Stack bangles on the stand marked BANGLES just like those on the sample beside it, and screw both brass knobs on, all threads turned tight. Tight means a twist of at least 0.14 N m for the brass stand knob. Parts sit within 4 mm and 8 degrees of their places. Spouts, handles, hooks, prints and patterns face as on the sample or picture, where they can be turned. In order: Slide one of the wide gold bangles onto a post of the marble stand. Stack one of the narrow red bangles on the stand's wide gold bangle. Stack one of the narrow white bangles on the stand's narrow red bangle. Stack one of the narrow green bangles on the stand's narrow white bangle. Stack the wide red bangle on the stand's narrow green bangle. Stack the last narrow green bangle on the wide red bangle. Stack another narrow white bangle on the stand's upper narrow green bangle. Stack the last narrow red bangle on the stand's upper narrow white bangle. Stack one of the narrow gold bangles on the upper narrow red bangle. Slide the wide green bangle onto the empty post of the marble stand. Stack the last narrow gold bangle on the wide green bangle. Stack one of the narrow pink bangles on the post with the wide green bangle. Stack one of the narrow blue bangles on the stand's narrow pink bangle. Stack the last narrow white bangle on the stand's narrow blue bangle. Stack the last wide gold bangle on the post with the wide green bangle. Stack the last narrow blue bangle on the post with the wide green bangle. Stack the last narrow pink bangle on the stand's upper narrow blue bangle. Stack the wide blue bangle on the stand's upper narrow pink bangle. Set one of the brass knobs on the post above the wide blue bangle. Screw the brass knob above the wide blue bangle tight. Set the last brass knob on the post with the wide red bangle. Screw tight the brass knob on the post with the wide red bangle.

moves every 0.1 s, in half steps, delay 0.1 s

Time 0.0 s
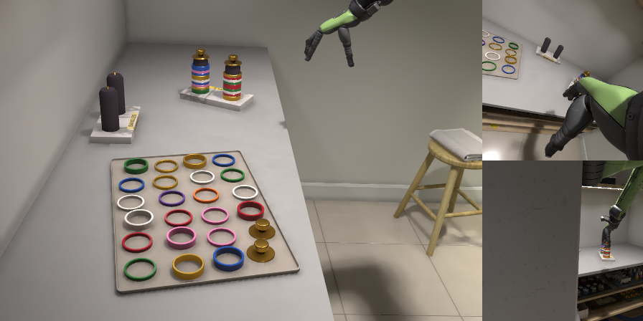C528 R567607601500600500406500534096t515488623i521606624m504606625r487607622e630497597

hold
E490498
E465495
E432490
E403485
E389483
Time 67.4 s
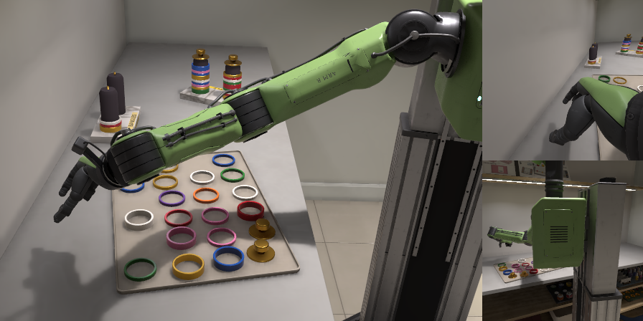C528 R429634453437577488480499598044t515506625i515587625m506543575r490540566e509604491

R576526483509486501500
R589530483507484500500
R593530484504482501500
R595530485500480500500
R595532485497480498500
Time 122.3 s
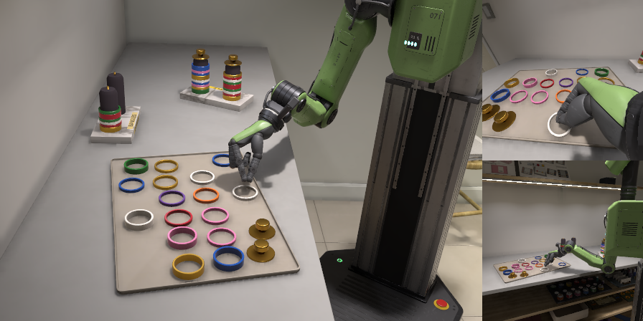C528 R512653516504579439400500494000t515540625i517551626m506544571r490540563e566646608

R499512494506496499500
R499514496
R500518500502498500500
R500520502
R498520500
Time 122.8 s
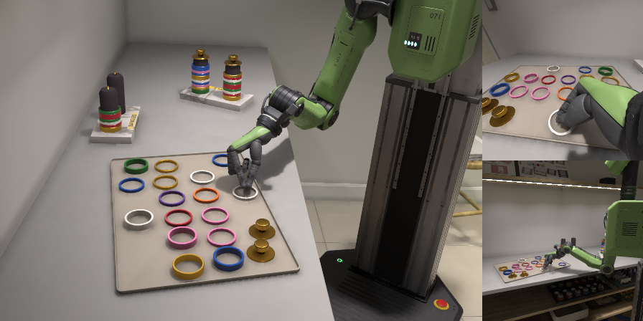C528 R512657515505581442400500491000t515540625i517551626m506544571r490540563e567647606

R494514499
R488506499500502500500
R482500500500504500500
R482500500500504500500
R486500499
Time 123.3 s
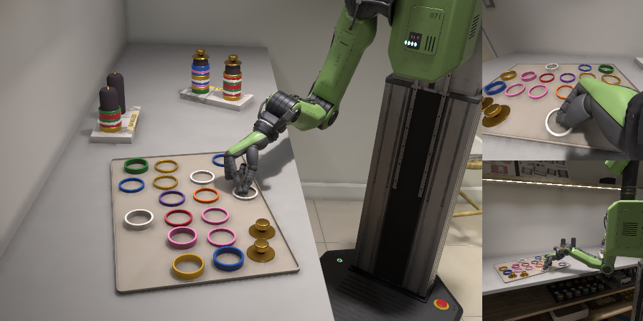C528 R509660515504582442400500492000t515540625i517551626m506544571r490540563e566646606

R492500500500502500500
R498500501
hold
hold
R502488500
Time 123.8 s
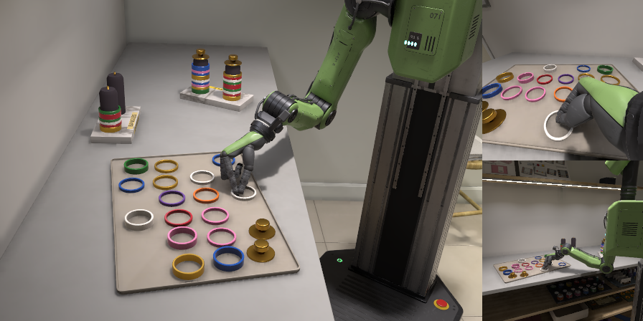C528 R507660515504581442400500494000t515540625i517551626m506544571r490540563e564646606

R504474501i500497499
R506470501498502500500
R508472508494504501500
R514472528488506499500
R518474545485510501500
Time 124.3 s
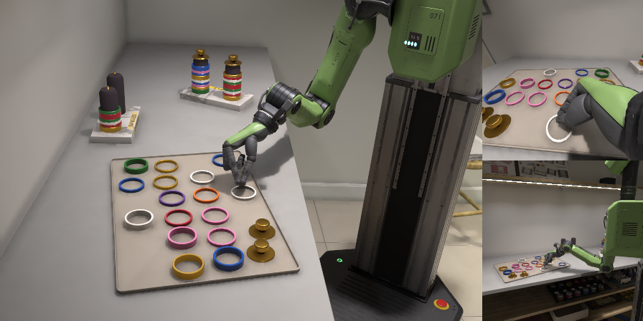C528 R509653516502580439400500496000t515540625i517551626m506544571r490540563e563646606

R516478545486508499500
R512484536490506500500
R506492518
hold
hold
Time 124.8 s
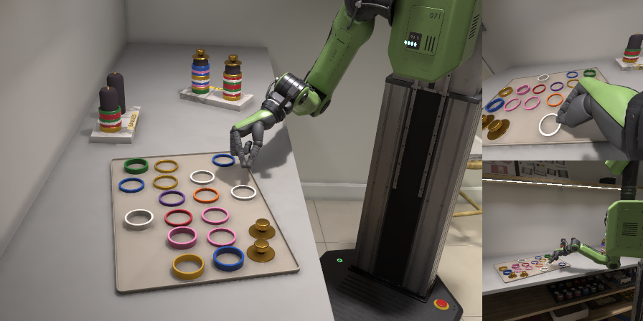C528 R512648525499574433400500502000t515540625i517551626m506544571r490540563e563643621

hold
hold
Rt500502498i501498499
Rt500494500i500507501m500500501
Rt499478501i498524502m500500502r500500502
Rt500469500i498534500m500500503r500500503
